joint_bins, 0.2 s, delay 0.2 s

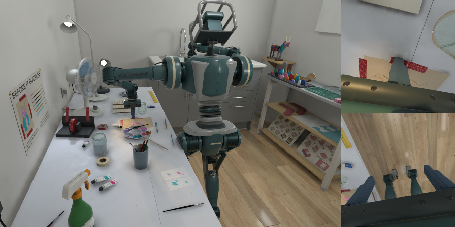R joints 98 20 -85 87 -83 98 -113, 477 -53 266, 0 0 -100, 0 -100 0, 110. L joints 70 85 -102 114 76 -65 30, 307 412 13, -7 1 -100, -3 -100 -1, 0. Torso joints 350. Base. Camera -1113 500 685, 88 -22 -42, -23 -97 3

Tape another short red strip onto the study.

128 127 128 127 128 128 128 255 123 134 126 140 110 145 140 1 128 128 128 128
